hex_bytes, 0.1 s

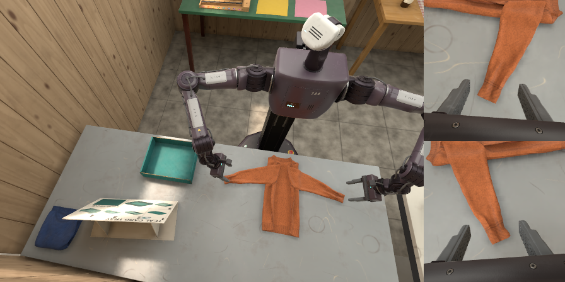R 51 1110 415, 51 86 -7, -20 4 -98, 72. L 634 1111 314, -50 86 11, 14 -5 99, 71. Base. Camera 1231, -2 88 47, 100 3 0

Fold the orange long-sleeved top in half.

7A280188683282777660879A7FD8847DD83888D60F800800800
